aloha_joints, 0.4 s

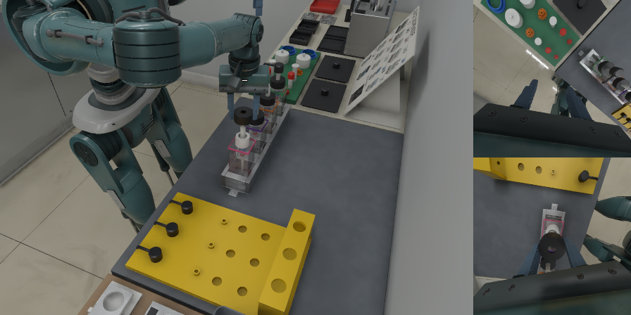R joints 101 20 -107 111 -84 75 -23, 370 -31 231, 0 -1 -100, -93 -36 1, 46. L joints 108 109 -90 135 -83 106 -126, 239 419 316, 1 1 -100, 47 -89 0, 56. Torso joints 469. Base. Camera 629 -689 740, -28 68 -68, 92 39 0
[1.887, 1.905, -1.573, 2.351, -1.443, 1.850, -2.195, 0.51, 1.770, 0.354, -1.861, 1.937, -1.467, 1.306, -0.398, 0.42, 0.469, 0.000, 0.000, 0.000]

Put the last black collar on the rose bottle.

[1.887, 1.905, -1.573, 2.351, -1.443, 1.850, -2.195, 0.51, 1.702, 0.339, -1.914, 1.924, -1.552, 1.254, -0.378, 0.34, 0.469, 0.000, 0.000, 0.000]
